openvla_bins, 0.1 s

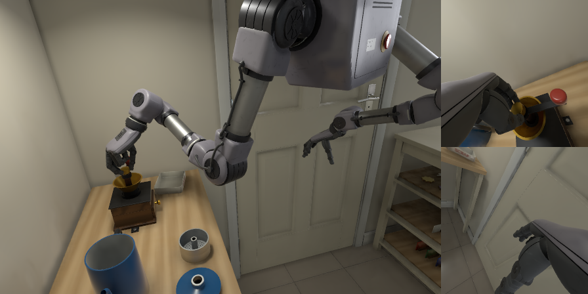R 413 45 1081, 7 91 41, -69 -25 68, 96, tips 15 -12 123, 26 105 124, 5 106 125, -16 106 122, -40 102 103. L -306 69 817, 7 91 41, 86 -27 44, 19, tips 15 -29 124, 22 -65 125, 5 -61 125, -12 -43 56, -28 -40 50. Base. Camera 1360, -7 -91 -41

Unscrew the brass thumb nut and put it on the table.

128 128 128 128 128 128 255 128 128 128 128 128 128 128 128 128 128 128 128 128 128 128 128 126 128 128 127 126 10 128 128 128 128 128 128 128 128 128 128 128 128 128 128 128 128 128 128
